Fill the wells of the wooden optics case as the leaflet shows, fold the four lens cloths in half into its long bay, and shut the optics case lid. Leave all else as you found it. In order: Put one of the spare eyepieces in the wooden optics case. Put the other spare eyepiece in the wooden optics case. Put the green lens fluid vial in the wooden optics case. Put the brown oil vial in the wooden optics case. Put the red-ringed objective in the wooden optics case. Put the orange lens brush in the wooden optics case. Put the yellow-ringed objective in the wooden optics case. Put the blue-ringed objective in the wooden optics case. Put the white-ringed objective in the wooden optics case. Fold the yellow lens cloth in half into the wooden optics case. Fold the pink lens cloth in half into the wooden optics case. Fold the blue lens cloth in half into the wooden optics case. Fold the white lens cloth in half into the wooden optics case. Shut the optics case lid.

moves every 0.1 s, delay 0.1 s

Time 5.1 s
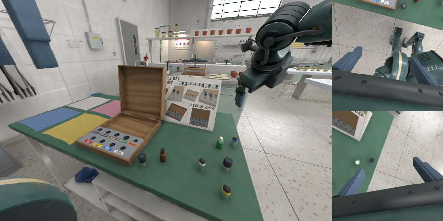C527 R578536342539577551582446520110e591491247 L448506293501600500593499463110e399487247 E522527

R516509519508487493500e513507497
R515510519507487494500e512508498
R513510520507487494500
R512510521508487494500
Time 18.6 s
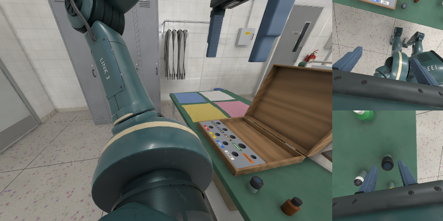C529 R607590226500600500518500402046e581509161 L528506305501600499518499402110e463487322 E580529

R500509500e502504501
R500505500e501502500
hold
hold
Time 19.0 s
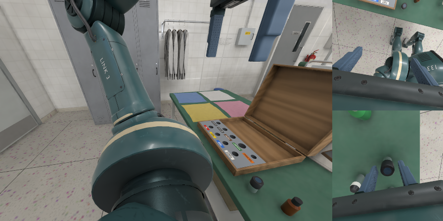C529 R607593226500600500518500402046e581510162 L528505305501600499518499402110e464487322 E580529

hold
R500499500500499500495
hold
R500500500
R500500500500500500495
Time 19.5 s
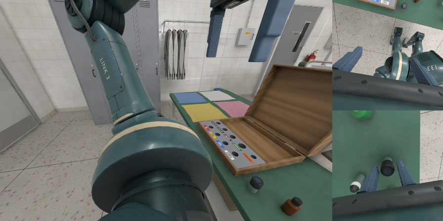C529 R607593226500600500519500402041e581510161 L528505305501600499518499402110e463487322 E580529

hold
R500500500500500500495
hold
R500500500500500500495
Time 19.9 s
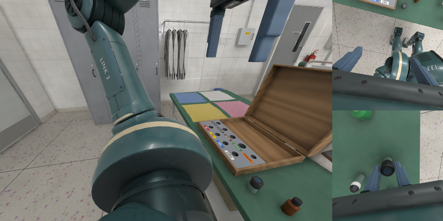C529 R607593226500600500519500402031e582510161 L528505305501600499518499402110e463487322 E580529

hold
R500500500500500500495
hold
R500500500500500500495
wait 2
R500493500
R500484500
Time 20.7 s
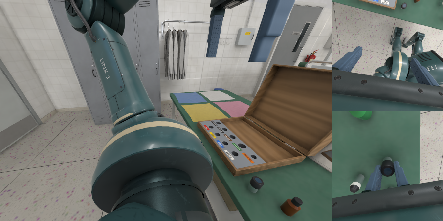C529 R607592226500600500519500402028e581510161 L528505305501600499518499402110e463487322 E580529

R500474501
R499469502500501500500
R496467507e491485502
R493469513e491485508
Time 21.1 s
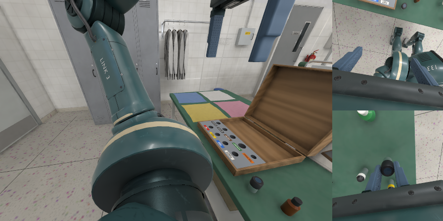C529 R607582226500600500518500402028e579507160 L528505305501600499518499402110e463487322 E580529

R492474516e493488511
R492480516
R494487513
R495492509
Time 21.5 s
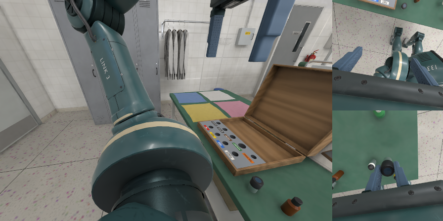C529 R604571233500600500518500402028e576501165 L528505305501600499518499402110e464487322 E580529

R498496504
hold
hold
E498500
E485502
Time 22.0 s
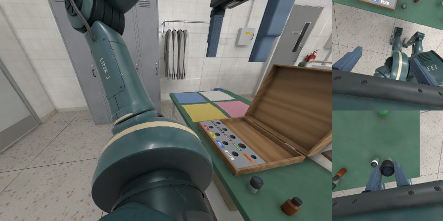C529 R603570234500600500519500402028e576501166 L528505305501600499518499402110e463487322 E580529

E460506
E427512
E394517
E367521
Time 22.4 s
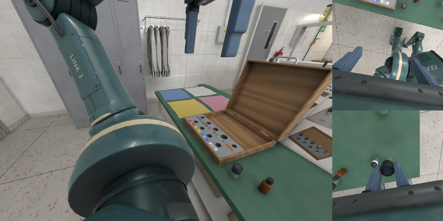C531 R598569259500600500541500409028e588500186 L509505310501600499541499409110e441486311 E566531

E350523
E344524
E349523
E364521
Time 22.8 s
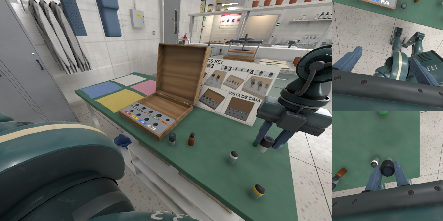C536 R559567312500600500587500451028e594498248 L457502300501600500587499451110e402483261 E529536

E389517
E423512
hold
hold
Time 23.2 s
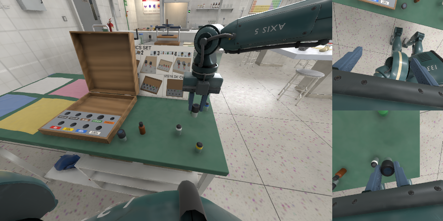C540 R522566329500600500599500488028e579496283 L432501279501600500599499488110e396482222 E507540

hold
hold
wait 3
B499501500
B499504500
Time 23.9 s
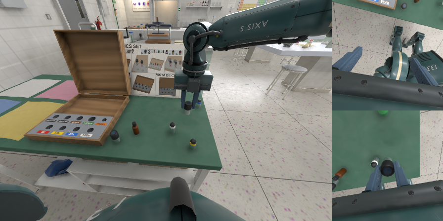C540 R519566330500600500600500491028e577496285 L431501277501600500600499490110e397482220 E506540

B500508500
R499500500 B500513500
B500517500
B500522501
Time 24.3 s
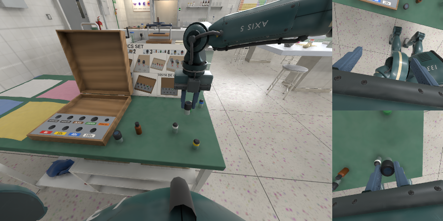C540 R519566330500600500600500491028e577496285 L431501277501600500600499490110e397482220 E506540

B500525501
B500529501
B500532500
B500535501
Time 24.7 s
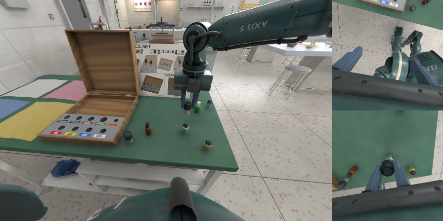C540 R519566330500600500600500491028e577496285 L431501277501600500600499490110e396482220 E506540

B499536501
B499538501
B500538500
B500539501
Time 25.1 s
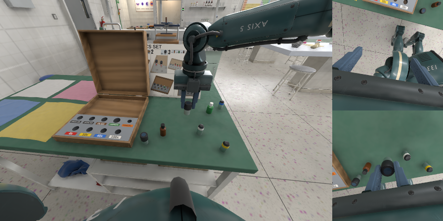C540 R519566330500600500600500491028e577496285 L431501277501600500600499490110e397482220 E506540

B500539501
B500539501
B500537501
B500535501
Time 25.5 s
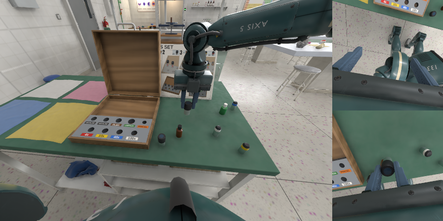C540 R519566330500600500600500491028e577496285 L431501277501600500600499490110e397482220 E506540

B499533501
B499530500
B500526500
B500522500
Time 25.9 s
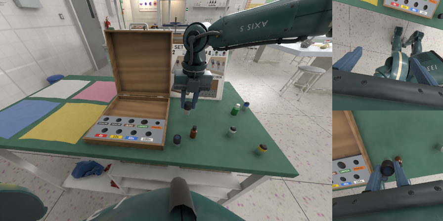C540 R519566330500600500600500491028e578496285 L431501277501600500600499490110e397482220 E506540

B500518501
B500514501
B500510500
hold
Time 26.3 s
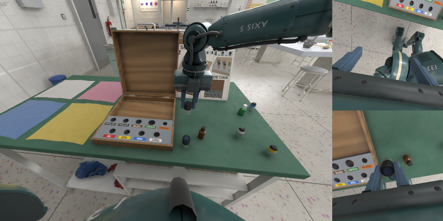C540 R519566330500600500600500491028e577496285 L431501277501600500600499490110e397482220 E506540

hold
hold
hold
hold
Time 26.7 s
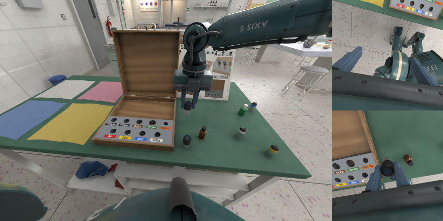C540 R519566330500600500600500491028e577496285 L431501277501600500600499490110e397482220 E506540

hold
B500506500
B500514500
B500522501
B501524501
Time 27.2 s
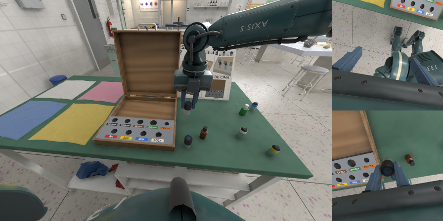C540 R519566330500600500600500491028e576496285 L431501277501600500600499490110e395482220 E506540

B501520501
B500511500
hold
hold
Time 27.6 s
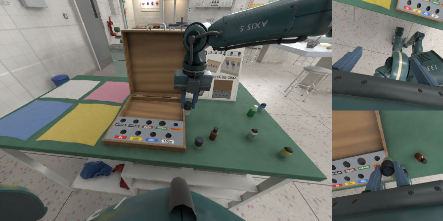C540 R519566330500600500600500491028e578496285 L431501277501600500600499490110e397482220 E506540

hold
hold
hold
hold
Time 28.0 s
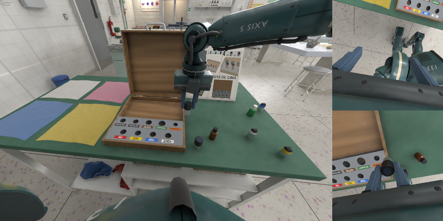C540 R519566330500600500600500491028e577496285 L431501277501600500600499490110e397482220 E506540

R493500500
R484500501
R474501501
R468501501
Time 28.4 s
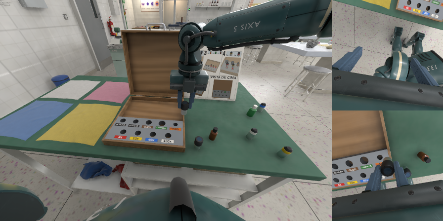C540 R515566330500600500600500490028e575496286 L431501277501600500600499490110e397482220 E506540

R465502501
R464502502e468502507
R464502502
R464503502
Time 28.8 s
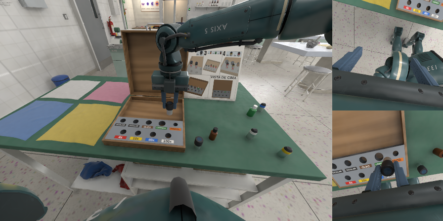C540 R499567331500600500600500491028e560498290 L431501277501600500600499490110e397482220 E506540

R464504502
R465505503
R465506503
R466509503
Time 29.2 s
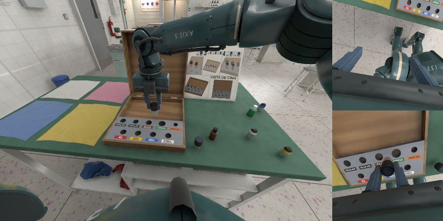C540 R484569332500600499600500491028e546503293 L431501277501600500600499490110e397482220 E506540

R466511503e466513499
R468513502
R472514502
R479515502
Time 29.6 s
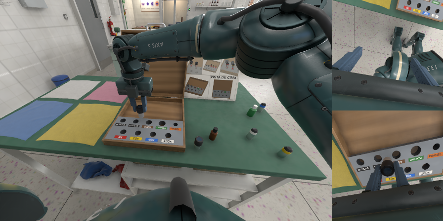C540 R471574333500600499600500491028e533509293 L431501277501600500600499490110e397482220 E506540

R486512502e489516503
R491509501e495514504
R496505500
hold
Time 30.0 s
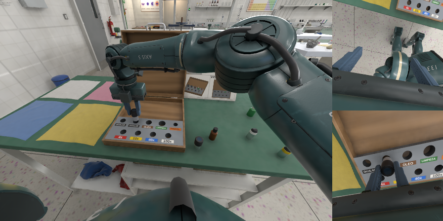C540 R466578333500600499600500491028e529515294 L431501277501600500600499490110e397482220 E506540

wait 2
R500500500
R499501500
R498502500
R499504500
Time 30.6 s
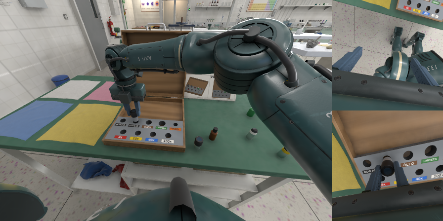C540 R466579333500600500600500491028e529515294 L431501277501600500600499490110e397482220 E506540

R500504500
R500504500
R500504500
R500504500
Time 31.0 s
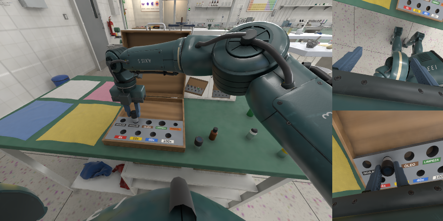C540 R466580333500600500600500491028e529516294 L431501277501600500600499490110e397482220 E506540

R500504500
R500504500
R500504500
R500504500
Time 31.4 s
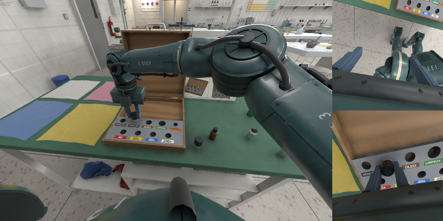C540 R466582333500600500600500491028e529517294 L431501277501600500600499490110e397482220 E506540

R500505500
R500505500
R500505500
R500506500
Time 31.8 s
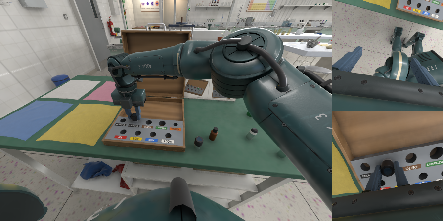C540 R466584333500600500600500490028e529518295 L431501277501600500600499490110e397482220 E506540

R500506500
R500505500
R500503500
R500503500e502506503
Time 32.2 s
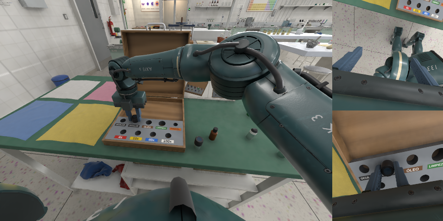C540 R466586333500600500600500490028e529519295 L431501277501600500600499490110e397482220 E506540

Re504508504
hold
R500500500e499496498
Re498496498
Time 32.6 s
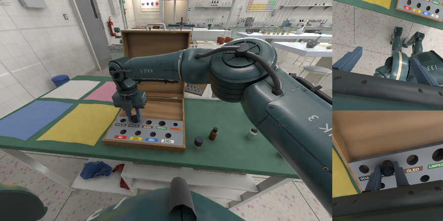C540 R466586333500600499600500490028e529520296 L431501277501600500600499490110e397482220 E506540

hold
hold
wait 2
R500500500500500500516
hold
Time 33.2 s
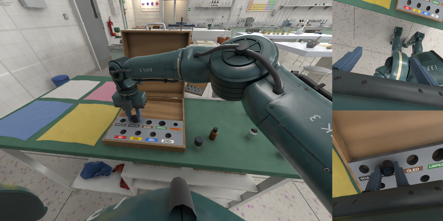C540 R466586333500600500600500490027e529519295 L431501277501600500600499490110e397482220 E506540

hold
hold
hold
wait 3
R500491500501500500504
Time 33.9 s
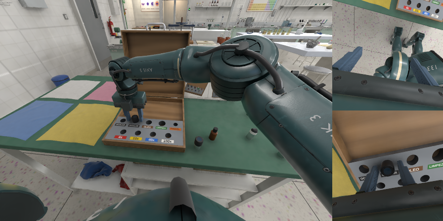C540 R466586333500600500600500491043e529519295 L431501277501600500600499490110e397482220 E506540

R501481500
R503469500
R507464500
R520467500
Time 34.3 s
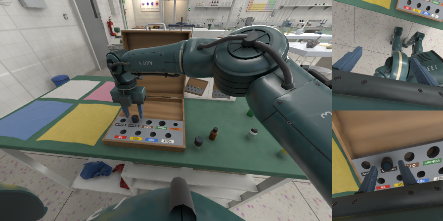C540 R467577333500600501600500490047e531514294 L431501277501600500600499490110e397482220 E506540

R533476499
R541484499
R543488500e542482499
R544491500e541484497
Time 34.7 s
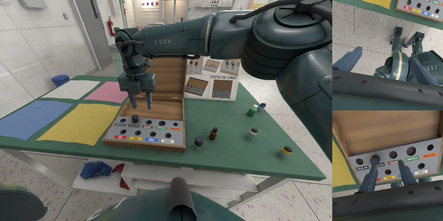C540 R480567333500600501600500491047e547506294 L431501277501600500600499490110e397482220 E506540

R545493500e541488495
R544495500e540492495
R545496500e539494494
R545497501500501500500e538495492
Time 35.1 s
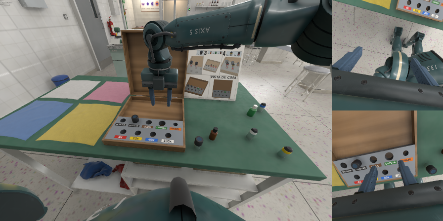C540 R499565333500600501600501491047e564502292 L431501277501600500600499490110e397482220 E506540

R545497503500502500500e536497491
R545497504500503500500
R545497504499503499500
R545498504499503499500
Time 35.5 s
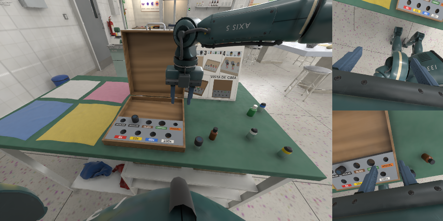C540 R518563334499600501599501488047e579501288 L431501277501600500600499490110e397482220 E506540

R544498505500504500500
R544498506500505500500e527501487
R544498507500505500500e524501487
R544498507500505499500e523503488
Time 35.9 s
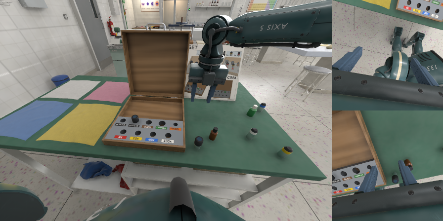C540 R536563336499600501598501482047e591502283 L431501277501600500600499490110e397482220 E506540

R544499508500505499500e522505489
R544500508500505500500e521506489
R545500508500505500500e519506489
R544499508500504500500
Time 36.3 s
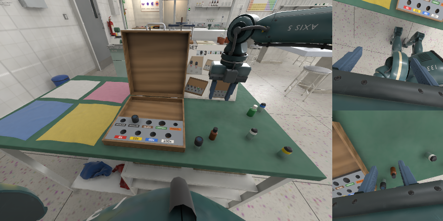C540 R555562339499600501597501475047e600504278 L431501277501600500600499490110e397482220 E506540

R544500509500504499500
R543502510500504499500
R544503510500504500500
R543504510500504500500
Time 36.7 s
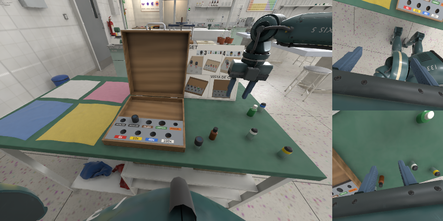C540 R573562343500600501595501469047e606508275 L431500277501600500600499490110e397482220 E506540

R543506511500503500500e507507498
R542508512500503499500
R541509513500503499500
R537509511500503500500
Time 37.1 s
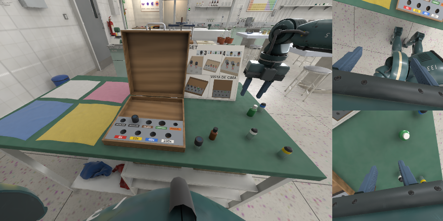C540 R591565347500600500594500465047e608512275 L431501277501600500600499490110e397482220 E506540

R531508510500502500500
R523505507500502499500
R515503505
R507502502
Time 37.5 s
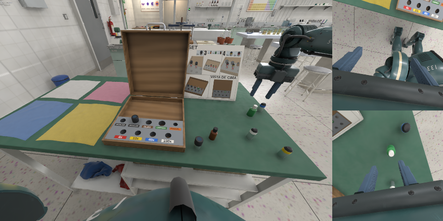C540 R603568351500600500592500462047e608515277 L431501277501600500600499490110e397482220 E506540

R502501501
hold
hold
hold
L498500500500499499500
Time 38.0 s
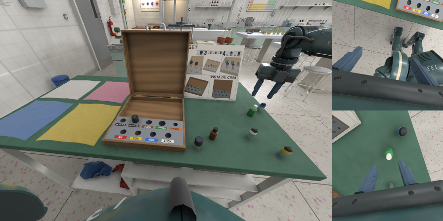C540 R604568351500600500592500462047e608515277 L431501277501600500600499490110e397482220 E506540

L495500499501498498500
L492500498502497497500
L489501498502497495500
L486502498503496493500
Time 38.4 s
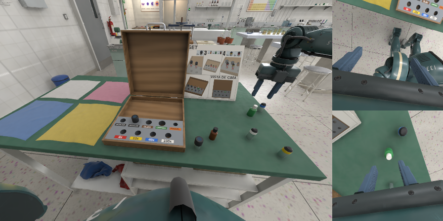C540 R604568351500600500592500462047e608515277 L428501277505600502600495494110e394485218 E506540

L483503497503495492500e485517491
L481504496503494491500e484520489
L479506497503493489500e481524491
L478508498503493488500
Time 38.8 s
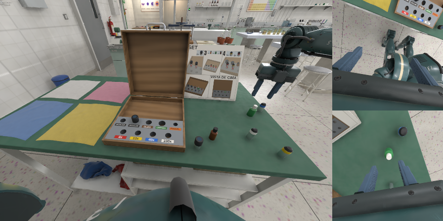C540 R604568351500600500592500462047e608515277 L420502276519598508598481502110e386493215 E506540

R500500500 L478510499503494487500
L479513501503495486500
L481515503502496485500
L484517506501497485500
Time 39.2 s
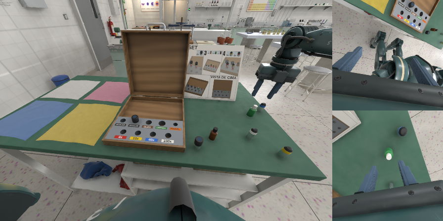C540 R604568351500600500592500462047e609515277 L411507276538592514592461508110e376508214 E506540

L487518509500498485500e479539513
L491518512499499486500e480540519
L496518515499501487500e482540525
L502518517498503488500e485538531
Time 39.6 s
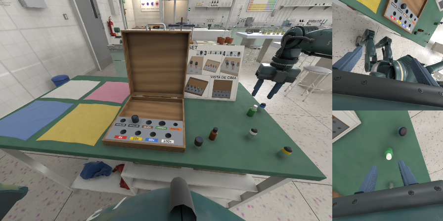C540 R604568351500600500592500462047e609515277 L407515280556582514581443510110e368525221 E506540

L509516520498505490500e488534537
L514513522497507492500e492526540
L520509522497508494500e495520543
L526506522497508497500e500514546
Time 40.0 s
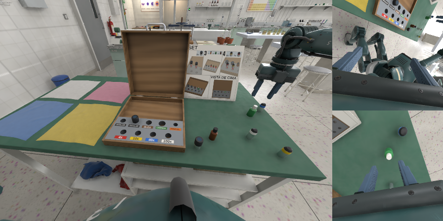C540 R604569351500600500592500462047e609515277 L412521289567574505574433506110e365537238 E506540

L530504522498509500500e503507548
Re500500500 L532505521498509503500e506500545
L530506519499508506500e509493538
L529508519499507509500e510486534
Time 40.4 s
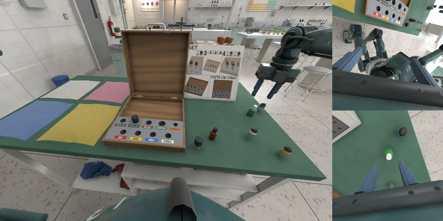C540 R604569351500600500592500462047e609515277 L425523297565576495576435498110e367537256 E506540

L525511518500506511500e510484528
L521512516500505512500e510482523
L519512514501504512500e510481519
L517510512502503513500e510479515
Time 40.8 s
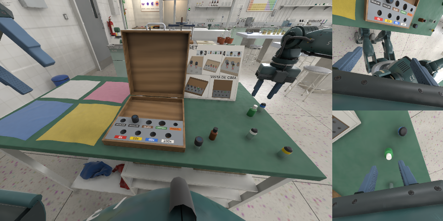C540 R604568351500600500592500462047e609515277 L435528304550586490586449492110e371530266 E506540

L514510511502502513500e510478512
L511509510502502514500e510477510
L508508509503501513500e510477507
L506506508503500513500e510478505
